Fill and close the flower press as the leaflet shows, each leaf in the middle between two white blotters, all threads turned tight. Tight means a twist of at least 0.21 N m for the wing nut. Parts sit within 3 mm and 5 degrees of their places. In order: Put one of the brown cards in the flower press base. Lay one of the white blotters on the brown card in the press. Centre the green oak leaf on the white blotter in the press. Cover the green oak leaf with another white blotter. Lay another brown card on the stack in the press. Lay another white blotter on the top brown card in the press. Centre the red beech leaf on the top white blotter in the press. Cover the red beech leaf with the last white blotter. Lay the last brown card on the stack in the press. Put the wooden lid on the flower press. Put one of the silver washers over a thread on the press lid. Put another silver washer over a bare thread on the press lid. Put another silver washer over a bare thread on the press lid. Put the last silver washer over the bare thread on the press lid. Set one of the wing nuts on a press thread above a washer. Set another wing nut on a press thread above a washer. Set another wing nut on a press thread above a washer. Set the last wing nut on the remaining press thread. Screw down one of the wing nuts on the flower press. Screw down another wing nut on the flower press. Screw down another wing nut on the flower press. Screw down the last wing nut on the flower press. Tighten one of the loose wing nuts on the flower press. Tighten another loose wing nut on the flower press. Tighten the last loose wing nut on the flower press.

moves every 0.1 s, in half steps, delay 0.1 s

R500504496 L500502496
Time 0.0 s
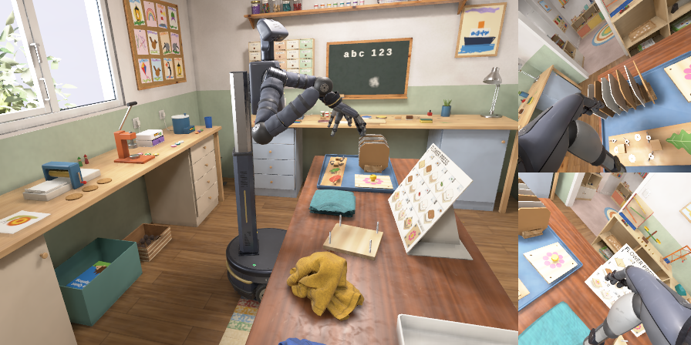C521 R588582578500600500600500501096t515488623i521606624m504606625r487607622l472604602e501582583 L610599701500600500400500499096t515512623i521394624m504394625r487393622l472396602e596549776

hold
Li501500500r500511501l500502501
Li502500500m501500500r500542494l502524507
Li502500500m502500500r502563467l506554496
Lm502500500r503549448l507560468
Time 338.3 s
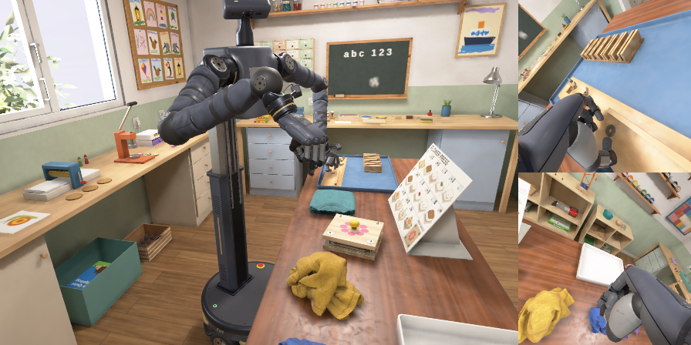C521 R527566426500600500580500440000t521544580i517548625m506543574r490540566l478539560e440548471 L594655664500600500429500430018t517476607i517430608m507457574r490459566l479461559e579544692

L500518500
L500512500
hold
hold
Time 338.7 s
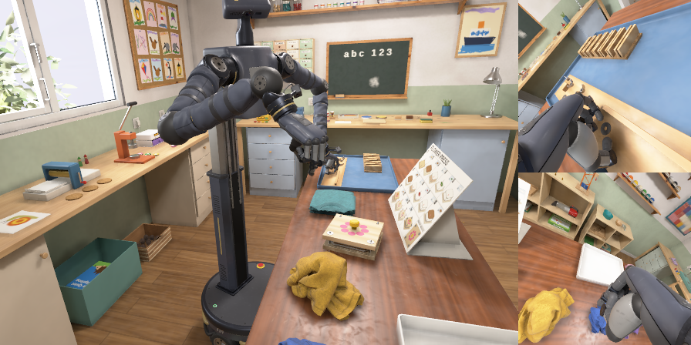C521 R527566426500600500580500440000t521544580i517548625m506543574r490540566l478539560e440548471 L594658664500600500429500430018t517476607i517430607m507457574r490459566l479461559e579546691

Lt501496499i500504500
Lt501495499i500505500
hold
Lt500498500i500504500
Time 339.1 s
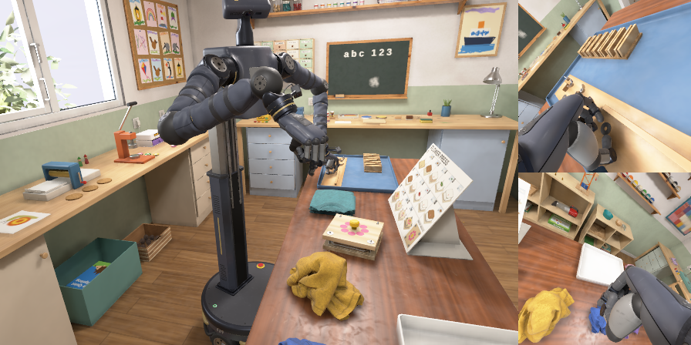C521 R527567426500600500580500440000t521544580i517548625m506543574r490540566l478539560e440548471 L594658664500600500429500430012t517472606i517434607m507457574r490459566l479461559e579546691

Li500504501
Lt500499501i500504501
Lt500497500i500504500
Lt500496500i500505500
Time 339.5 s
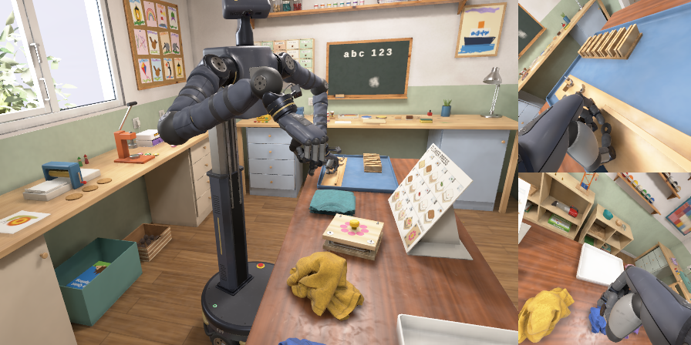C521 R527567426500600500580500440000t521544580i517548625m506543574r490540566l478539560e440548471 L594658664500600500429500430008t517470607i518438608m507457574r490459566l479461559e579546691

Lt500496500i500505500
Lt500499499i500502499
Lt501497497i501504497m500500497r500500497l500500498
Ll501500497
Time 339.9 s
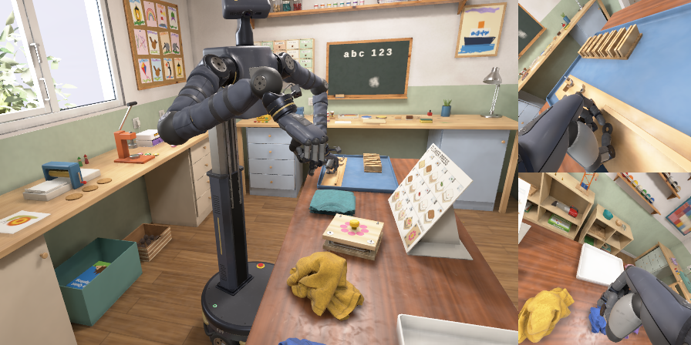C521 R527567426500600500580500440000t521544580i517548625m506543574r490540566l478539560e440548471 L594658664500600500429500430007t517470607i518439608m507457574r490459566l479461559e579546691

Lt501496498i501505498m500500497r500500497
Lt500496498m500500497r500500497l501499498
Lm500500497l500500498
Lm500500497r500500497l500500498
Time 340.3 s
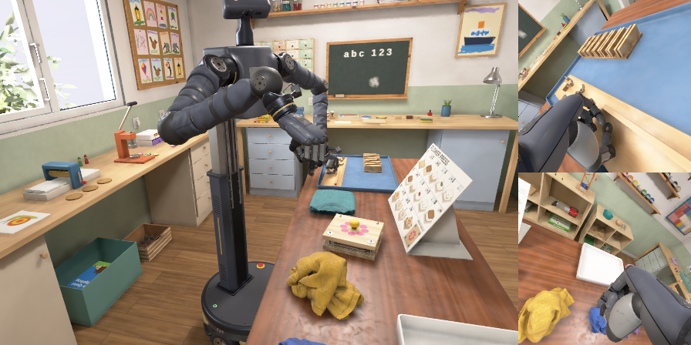C521 R527567426500600500580500440000t521544580i517548625m506543574r490540566l478539560e440548471 L594658664500600500429500430007t518469607i518439608m507457569r490459562l479460556e579546691

hold
L502498500m500500497r500499498l500499498
L502492500
L502488500
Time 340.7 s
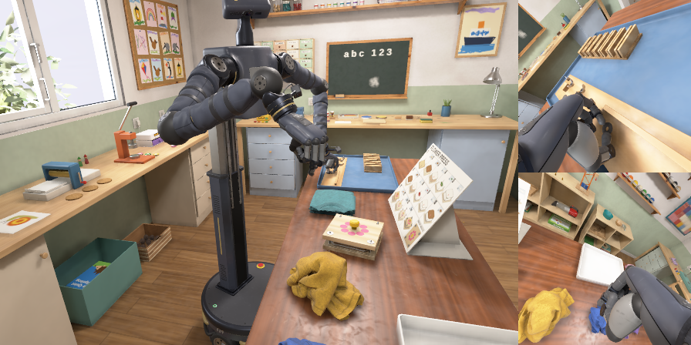C521 R527567426500600500580500440000t521544580i517548625m506543574r490540566l478539560e440548471 L594658664500600500429500430007t518469607i518439608m507457566r490459559l478460553e579546691

L500486500m500499499r500499499l500499499
L500482500
L502476500
L502466502
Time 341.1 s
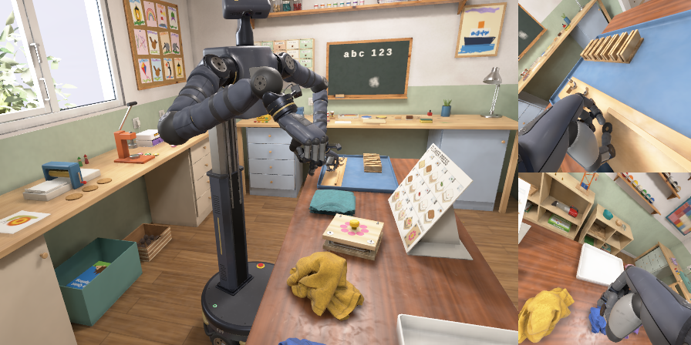C521 R527566426500600500580500440000t521544580i517548625m506543574r490540566l478539560e440548471 L594654664500600500429500430007t518469607i518439608m507456564r490458558l478459552e579543693

L500456500
L500460500
L500470500
L500486500
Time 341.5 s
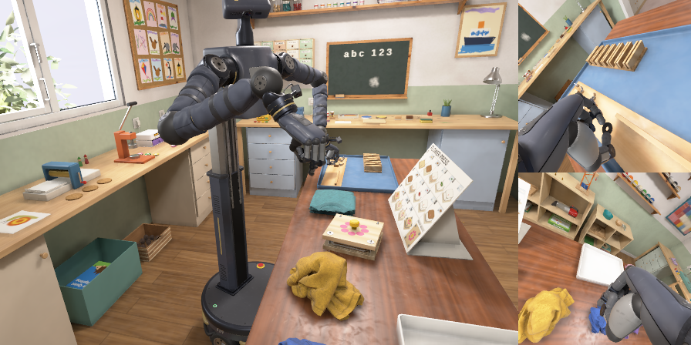C521 R527566426500600500580500440000t521544580i517548625m506543574r490540566l478539560e440548471 L594645664500600500429500430007t518469607i518439608m507456564r490458558l478459552e579537696

hold
hold
hold
L502500476498508500500
L503498446500518500500
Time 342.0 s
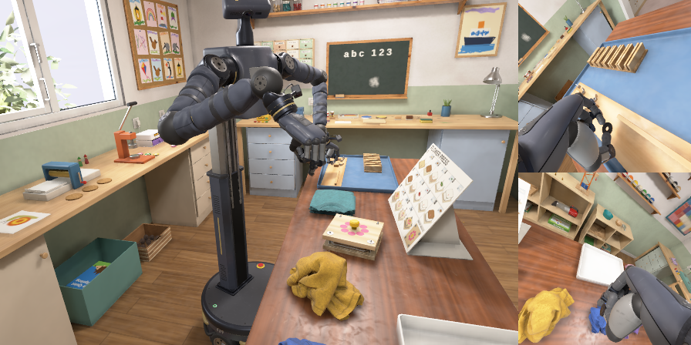C521 R527566426500600500580500440000t521544580i517548625m506543574r490540566l478539560e440548471 L594643664500600500429500430007t518469607i518439608m507456564r490458558l478459552e579535696

L504496416500528500500
L506494398500534500500
L505492390500538500500e519536466
L505492388500538500500
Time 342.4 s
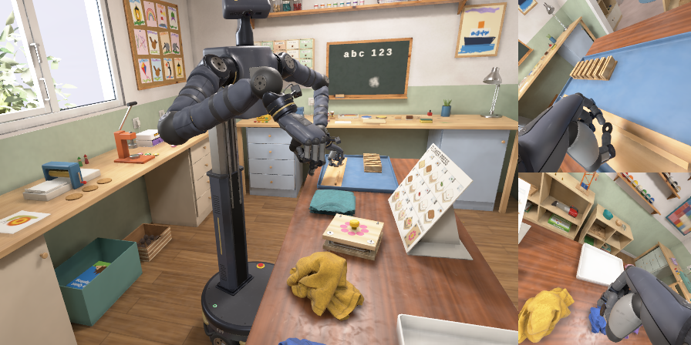C521 R527566426500600500580500440000t521544580i517548625m506543574r490540566l478539560e440548471 L595642645500600500415500447007t518469607i518439608m507456564r490458558l478459552e580541692

L507492388500538500500
L505492390500536500500
L505492390498536500500
L507492390498538500500
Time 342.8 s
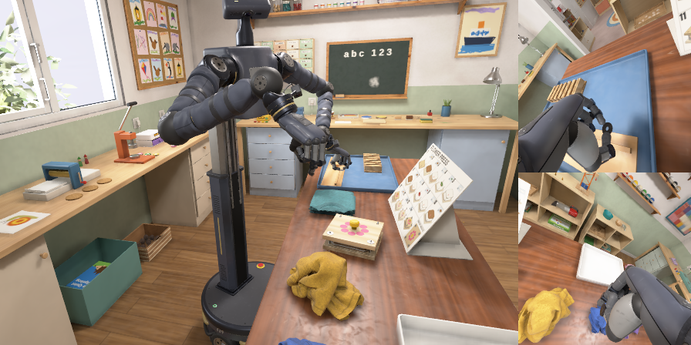C521 R527566426500600500580500440000t521544580i517548625m506543574r490540566l478539560e440548471 L596639621500600500404500472007t518469607i518439608m507456564r490458558l478459552e584550683

L507492390500538500500e524524442
L505494388500538500500e524522436
L505492388500538500500e522520436
L505492390498538500500e520516438
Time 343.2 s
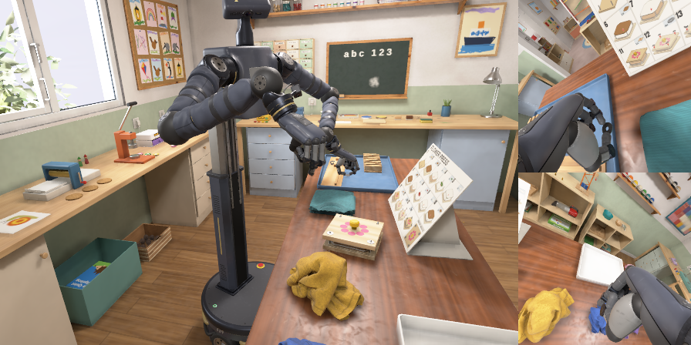C521 R527566426500600499580500440000t521544580i517548625m506543574r490540566l478539560e440548471 L597637597500600500400500500007t518469607i518439608m507456564r490458558l478459552e589556670

L505492390498536500500e518512435
L505492390500536500500e517510431
L507490388500538500500e517504429
L507492390498538500500e517500429
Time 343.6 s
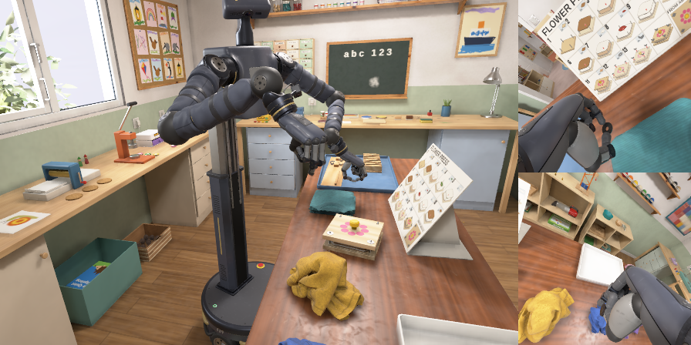C521 R527566426500600499580500440000t521544580i517548625m506543574r490540566l478539560e440548471 L598635570500600501405500531007t518469607i518439608m507456564r490458558l478459552e594560652

L505492390498538500500
L505492390500538500500
L505490388500536502500
L505490390498536502500e506486422
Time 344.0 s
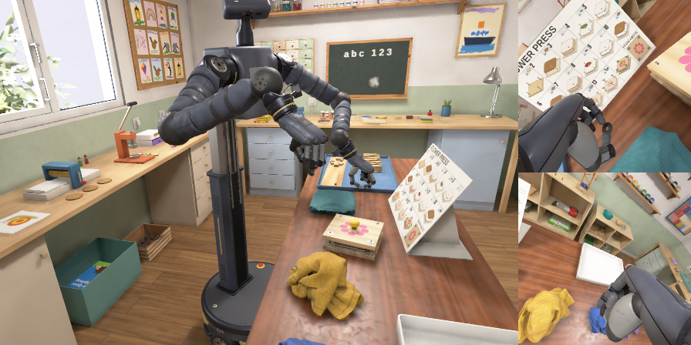C521 R527566426500600499580500440000t521544580i517548625m506543574r490540566l478539560e440548471 L599633549500600501416500554007t518469607i518439608m507456564r490458558l478459552e596560640

L505492390498538500500e504480420
L507492390498538500500t499497498r500499499e500480418
L507492390498538500500e494480415
L505494392498536500500
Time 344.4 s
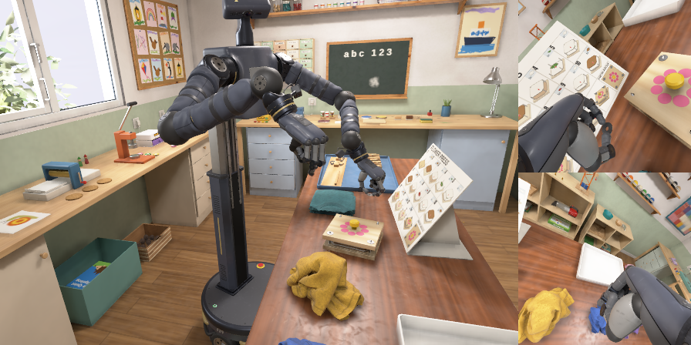C521 R527567426500600499580500440000t521544580i517548625m506543574r490540566l478539560e440548471 L600631525500600500434500575007t517469607i518439608m507456564r490458557l478459552e596557622

L504504402500534500500
L504518416500528500500
L506538440498520500500
L504554464498512500500
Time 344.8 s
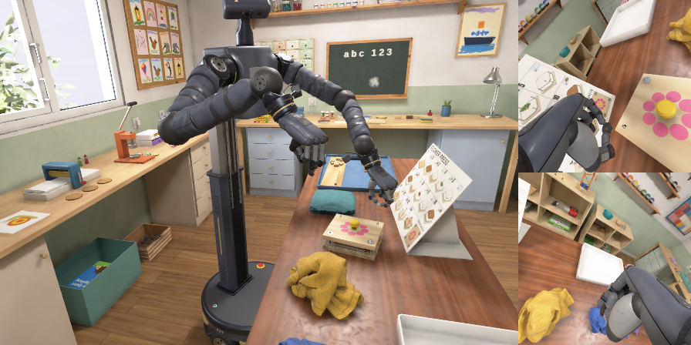C521 R527567426500600500580500440000t521544580i517548625m506543574r490540566l478539560e440548471 L600632505500600501453499588007t517469607i518439608m507456564r490457557l478459552e591554603

L501554486
L500544498498502500500
L502528502
hold
